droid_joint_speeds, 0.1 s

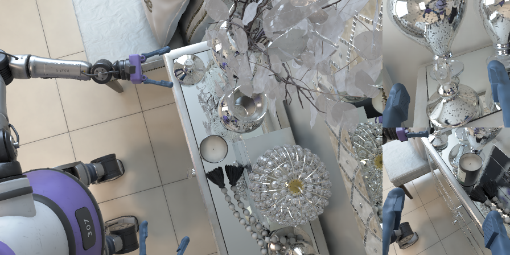R joints 58 31 -35 133 -106 89 36, 397 -55 303, 34 67 -65, 76 -61 -23, 100. L joints -19 56 -1 111 -65 -8 -61, 521 413 109, 98 -19 -6, -19 -98 1, 100. Torso joints 236. Camera 516 115 1175, 2 8 -100, 96 -27 0

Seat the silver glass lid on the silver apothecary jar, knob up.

[-0.01, 0.00, 0.00, 0.01, 0.00, 0.00, 0.00, 0.00, 0.01, -0.17, 0.08, -0.09, -0.16, 0.16, 0.04, 0.00, 0.002]
